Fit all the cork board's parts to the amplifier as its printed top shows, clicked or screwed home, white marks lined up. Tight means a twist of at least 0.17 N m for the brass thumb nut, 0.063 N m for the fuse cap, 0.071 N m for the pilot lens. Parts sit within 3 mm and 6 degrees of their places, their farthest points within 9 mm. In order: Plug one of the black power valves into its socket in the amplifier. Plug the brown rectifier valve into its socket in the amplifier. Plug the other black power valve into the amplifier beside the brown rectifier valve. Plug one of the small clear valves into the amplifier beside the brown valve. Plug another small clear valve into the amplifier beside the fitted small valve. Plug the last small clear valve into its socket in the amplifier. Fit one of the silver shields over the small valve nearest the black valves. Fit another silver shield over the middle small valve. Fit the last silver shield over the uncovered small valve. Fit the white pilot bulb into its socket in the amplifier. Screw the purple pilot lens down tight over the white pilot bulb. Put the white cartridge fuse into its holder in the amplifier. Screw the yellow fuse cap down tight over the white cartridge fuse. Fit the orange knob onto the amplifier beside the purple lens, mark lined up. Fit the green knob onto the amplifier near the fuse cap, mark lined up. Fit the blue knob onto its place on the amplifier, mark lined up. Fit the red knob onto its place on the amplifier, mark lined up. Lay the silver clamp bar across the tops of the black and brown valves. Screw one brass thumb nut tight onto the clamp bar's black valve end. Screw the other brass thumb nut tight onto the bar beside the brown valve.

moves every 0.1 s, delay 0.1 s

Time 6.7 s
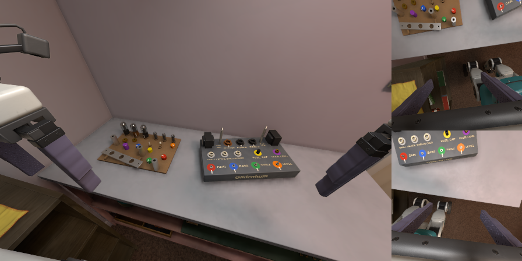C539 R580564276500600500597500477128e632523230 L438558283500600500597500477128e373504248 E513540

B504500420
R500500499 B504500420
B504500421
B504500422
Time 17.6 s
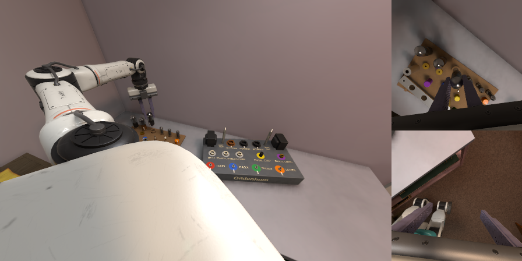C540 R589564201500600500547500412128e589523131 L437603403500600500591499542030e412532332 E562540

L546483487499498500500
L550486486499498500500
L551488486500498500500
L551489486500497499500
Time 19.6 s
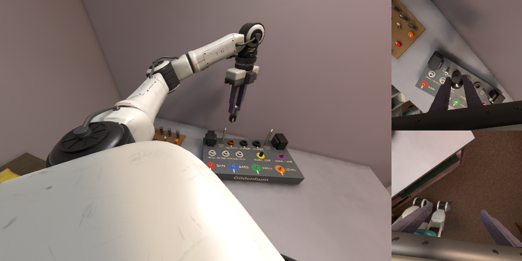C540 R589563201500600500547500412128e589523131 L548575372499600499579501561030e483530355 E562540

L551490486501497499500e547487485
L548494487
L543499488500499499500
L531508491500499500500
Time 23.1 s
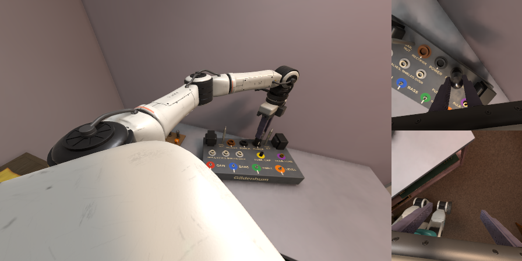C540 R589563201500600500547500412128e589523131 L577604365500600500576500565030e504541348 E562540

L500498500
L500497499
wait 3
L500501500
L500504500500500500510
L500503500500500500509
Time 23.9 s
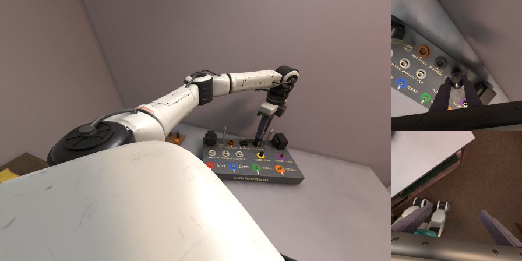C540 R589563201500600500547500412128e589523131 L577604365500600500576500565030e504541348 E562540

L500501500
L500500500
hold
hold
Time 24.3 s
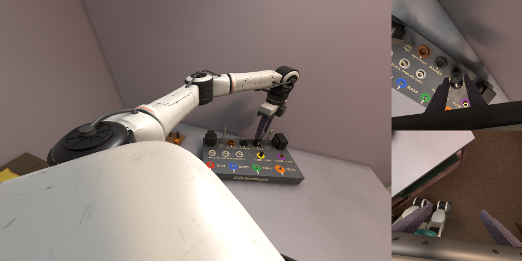C540 R589563201500600500547500412128e589523131 L577604365500600500576500565039e504541348 E562540

hold
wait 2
L500493500
L500484500
L500473499
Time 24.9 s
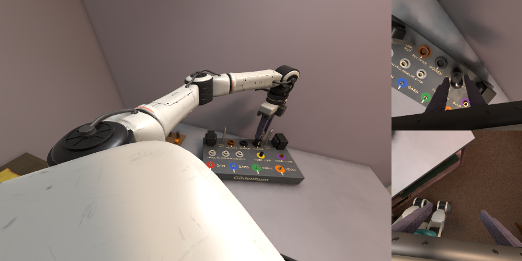C540 R589563201500600500547500412128e589523131 L577602365500600500576500565039e504539348 E562540

L498467500
L493469502500499500500
L485477504500499500505
L470486509500499500500
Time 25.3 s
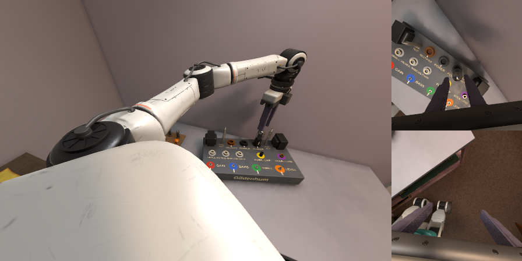C540 R589563201500600500547500412128e589523132 L575589365500600500576500565039e501534349 E562540

L456493513499498500500
L448499515499498501500
L447502515500498501500
L448503515500497500500
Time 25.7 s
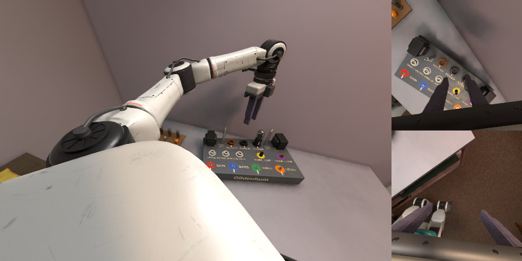C540 R589563201500600500547500412128e589523131 L555587371500600500574500567044e481535356 E562540

L448503515499497500500
L447504515499497501500
L447504515500497501500
L448503515500497501500
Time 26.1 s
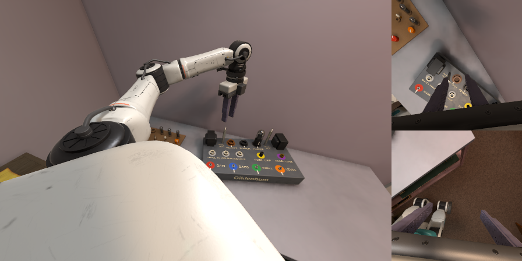C540 R589563201500600500547500412128e589523131 L532588377501600500571500570044e459537356 E562540

L448503515499497501500
L447504515499497501500
L447504515500497500500
L448503515500497500500
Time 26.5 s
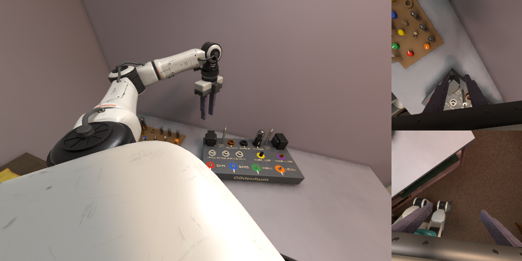C540 R589563201500600500547500412128e589523131 L508589384500600500568500574044e440537351 E562540

L448503516500497501500
L448503516500497501500
L447503515500497500500
L447503515500496500500e474501484
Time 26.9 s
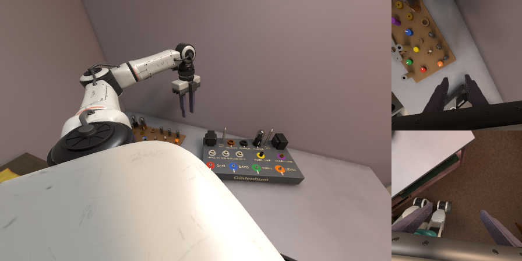C540 R589563201500600500547500412128e589523131 L485591390500600500564500577044e425537344 E562540

L447503515500496501500e477503485
L448503515500497501500
L448504515500497500500
L448504516500497500500
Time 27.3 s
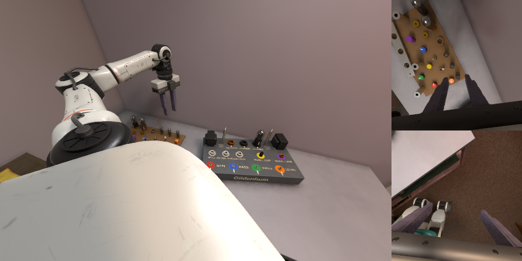C540 R589563201500600500547500412128e589523131 L465592396500600500561500579044e418538339 E562540

L448503516501497501500
L448503515501498501500e492502494
L448504515500498501500
L450507515500497500500
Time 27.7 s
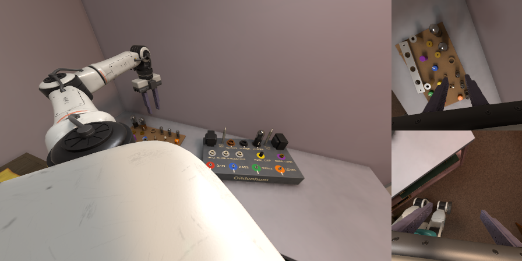C540 R589564201500600500547500412128e589523131 L438594404501600500557500582044e413538334 E562540

L454511513
L466517509501499501500
L481521506501499501500
L492521504
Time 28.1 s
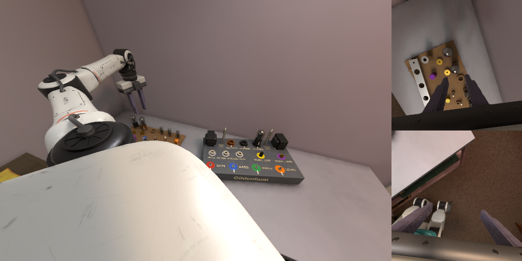C540 R589563201500600500547500412128e589523131 L422599408501600500555500584044e414538334 E562540

L498517502500499501500
L500509500
hold
L501500500
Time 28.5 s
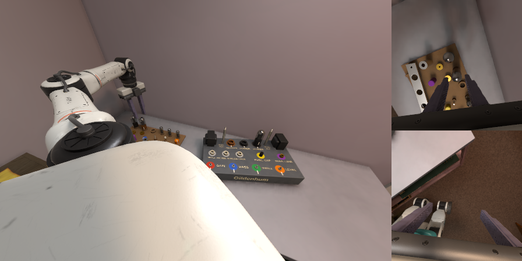C540 R589563201500600500547500412128e589523131 L420606409500600500554500584044e414538334 E562540

hold
L500501500
L500507499
Re500500499 L500515499e498506498
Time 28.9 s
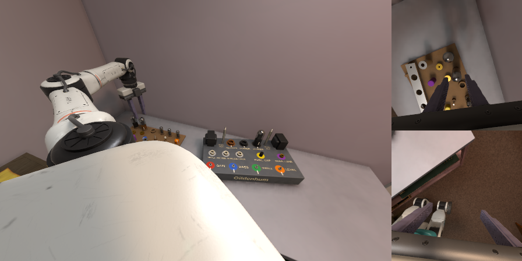C540 R589563201500600500547500412128e589523131 L420607409500600500554500584044e414538334 E562540

L500520499
L500520500
L500516500
L500511500
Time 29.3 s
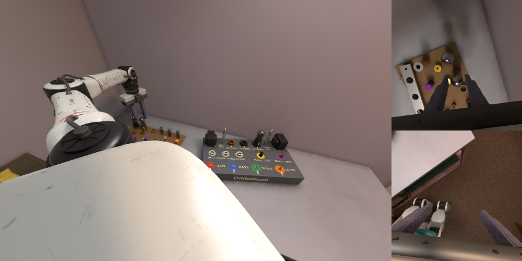C540 R589564201500600500547500412128e589523131 L420615409500600500554500584044e414541334 E562540

hold
hold
L500500500500500500460
L500501500500500500460
L500501501500500500460
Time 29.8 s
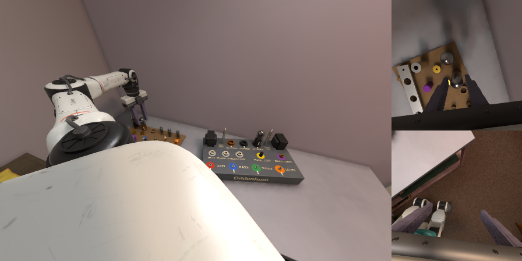C540 R589564201500600500547500412128e589523131 L420617409500600500554500584044e414541335 E562540

hold
L500500500500500500462
hold
hold
hold
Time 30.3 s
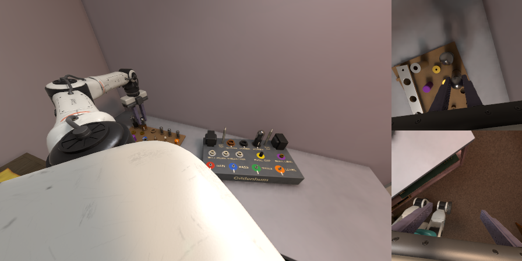C540 R589564201500600500547500412128e589523131 L420617409500600500554500584030e414541335 E562540

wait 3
L500492500
L501484499
L504477498500501500500
L509473497
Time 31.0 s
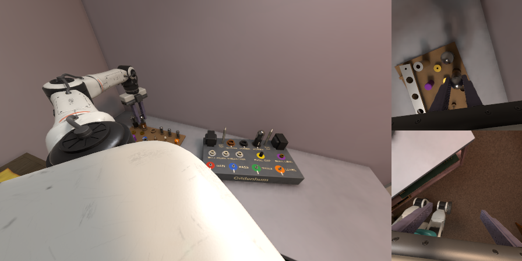C540 R589564201500600500547500412128e589523131 L420612409500600500554500584030e414540334 E562540

L523473492500502500500e496498496
L537476487500503500500e496500497
L545480484500503500500e498500498
L549483483500503499500e501500502
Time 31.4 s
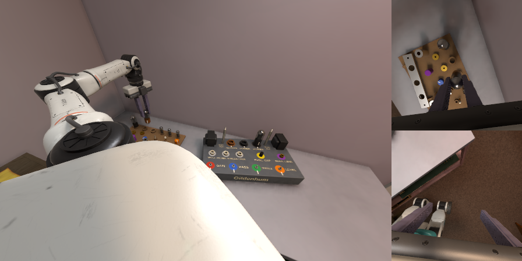C540 R589564201500600500547500412128e589523131 L435600404499600500557500582030e412539332 E562540

L551485483499503499500
L551486483499503499500
L551487483499504500500
L551486483500504500500
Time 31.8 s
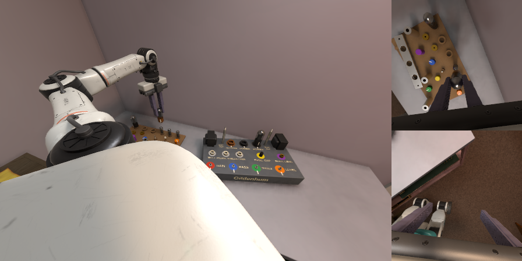C540 R589564201500600500547500412128e589523131 L454594397500600500561500579030e414538334 E562540

L550486483500504499500
L550486483499504499500
L550486482499504500500
L551486482500505500500
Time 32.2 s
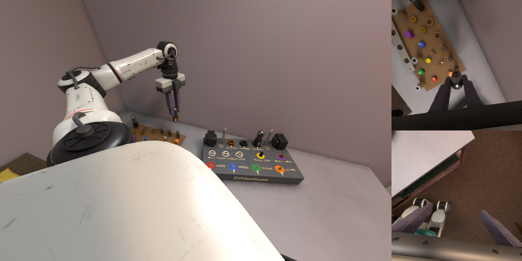C540 R589564201500600500547500412128e589523131 L477588390500600500565500576030e421537340 E562540

L550486483500505499500
L550486483500504499500
L551486483500504500500
L550486483500504500500
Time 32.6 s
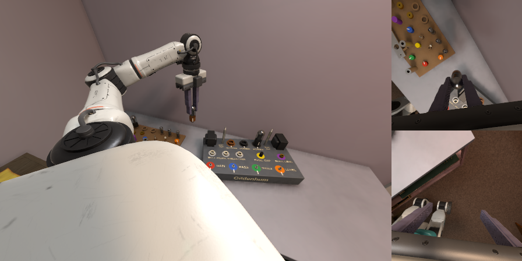C540 R589564201500600500547500412128e589523131 L502581381500600500571500570030e438537350 E562540

L550486483499504500500
L550486483499504499500e543493511
L551486483500503499500e542490508
L550486483501503499500
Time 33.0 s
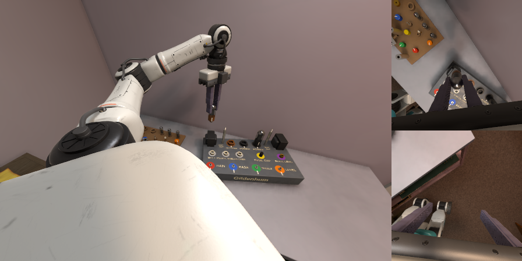C540 R589564201500600500547500412128e589523131 L524575373500600500575500566030e457534356 E562540

L548490484500503500500
L543496485500502500500
L531505489500502499500e524493499
L519516494e509496499
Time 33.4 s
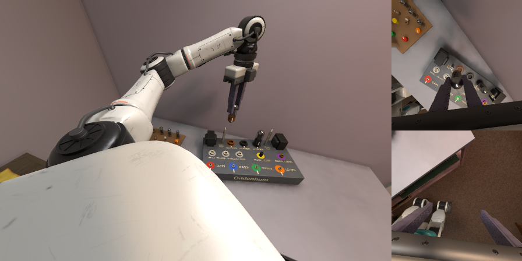C540 R589564201500600500547500412128e589523131 L543574367499600500577501563030e473531356 E562540

L509530498500501499500e501508501
L502542499e495515502
L500546500e491514501
L500542500
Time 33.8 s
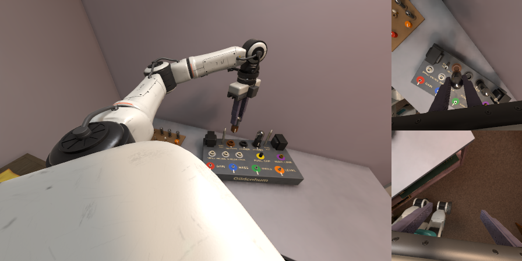C540 R589564201500600500547500412128e589524131 L545590366500600500578500563030e472536356 E562540

L500531500
L499520500
L499509500
L500502500
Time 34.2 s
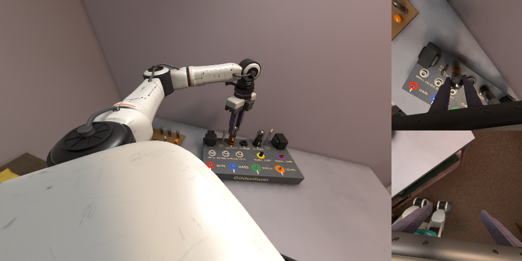C540 R589563201500600500547500412128e589523131 L545600366500600500578500563030e471539357 E562540

hold
hold
L500502501
L500504501
L500505500
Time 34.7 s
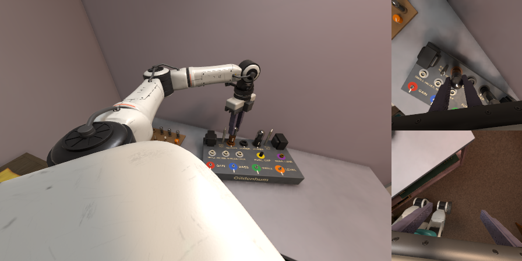C540 R589564201500600500547500412128e589523131 L545601367500600500578500563030e471539357 E562540

L500505500
L500505500
L500506500
L499508500
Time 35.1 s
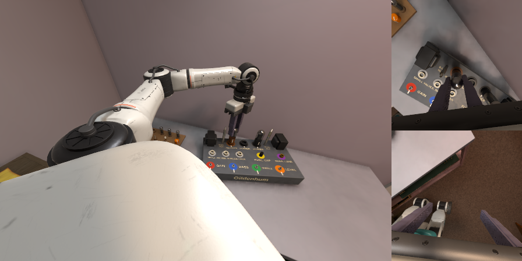C540 R589564201500600500547500412128e589523132 L545602367500600500578500563030e471539357 E562540

L499510500
L499511500
L499514500
L499516500
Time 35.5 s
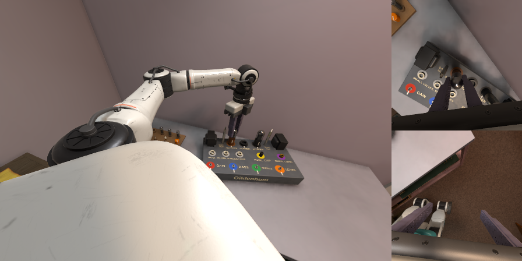C540 R589564202500600500547500412128e589523132 L545604367500600500578499563030e471540357 E562540

L499515500
L498516500
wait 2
L499511500
L499507500
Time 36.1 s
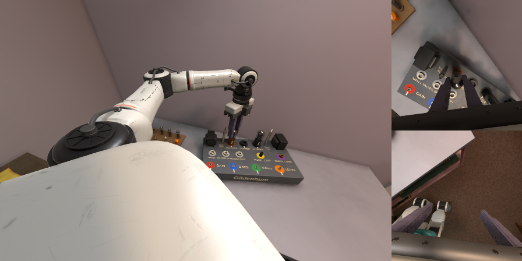C540 R589564202500600500547500412128e589524132 L545605367501600500578499563030e471540357 E562540

L500504500
L500501500
L500499500
L500498500
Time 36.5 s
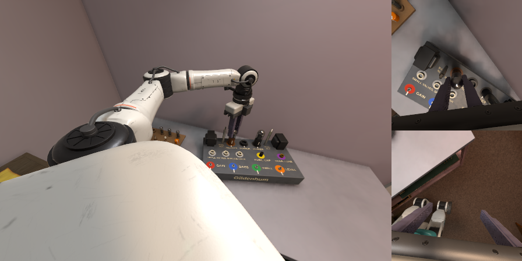C540 R589563201500600500547500412128e589523131 L545604367500600500578500563030e470540357 E562540

hold
hold
L500501500
L500504500500500500510
L500503500500500500509
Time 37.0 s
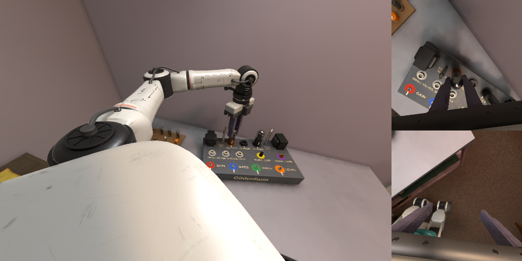C540 R589563202500600500547500412128e589523132 L545605367500600500578500563030e471540357 E562540

L500501500
hold
L500500500
hold
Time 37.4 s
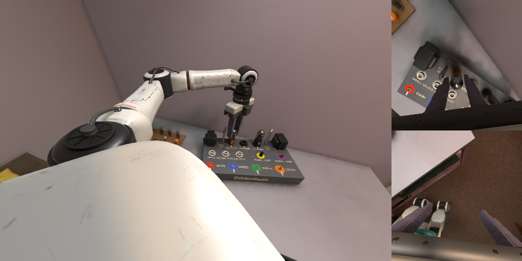C540 R589563201500600500547500412128e589523131 L545605367500600500578500563039e471540357 E562540

hold
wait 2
L500493500
L500485500
L500475499
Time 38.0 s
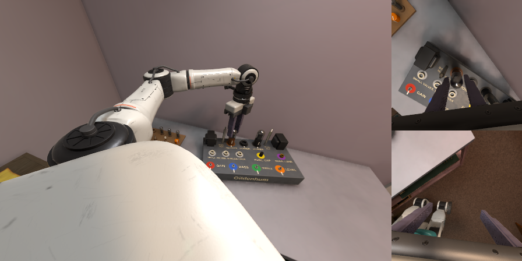C540 R589563201500600500547500412128e589523131 L545601367500600500578500563039e471539357 E562540

L499469500
L493472502500495500500
L485479505500488500505
L471487510500479501500
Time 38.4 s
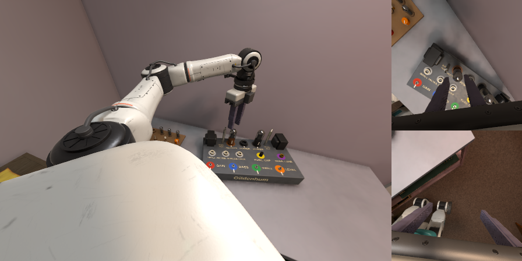C540 R589564201500600500547500412128e589523131 L542590368501600500572500569039e468536357 E562540

L459494515500471501500
L452500517500465500500
L450503517500461500500
L451505517499459500500
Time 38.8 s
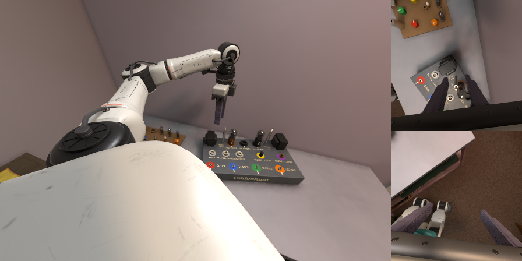C540 R589563201500600500547500412128e589523131 L522589374500600500528499596044e451537355 E562540

L453505516499458500500
L454504516500457501500
L456504515500456501500
L457504515500456500500
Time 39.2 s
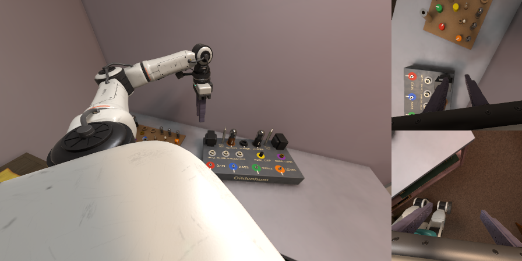C540 R589563201500600500547500412128e589523131 L504590381500600500472500596044e439537351 E562540

L458504514500457500500
Re500500499 L459504514500457500500e477503487
L460504514500457500500
L460504514500457501500
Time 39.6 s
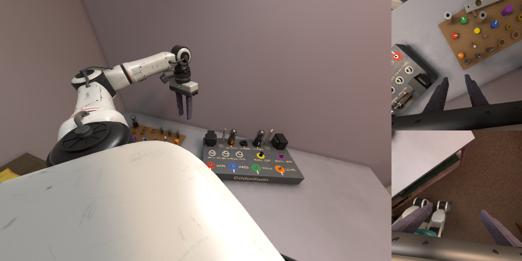C540 R589564201500600500547500412128e589523131 L485592387501600500418501558044e426538344 E562540

L460504514499456501500
L461503514500456500500
L460503514500457500500e485502488
L459504514500457501500e487503490
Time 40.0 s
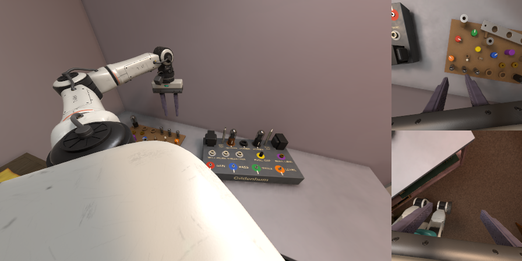C540 R589563201500600500547500412128e589523131 L465594394501600500401501486044e417538337 E562540

L459504514500457501500e489501491
L459504514500457500500e493501491
L458504514500457500500e493501493
L457504515500457501500e495501495
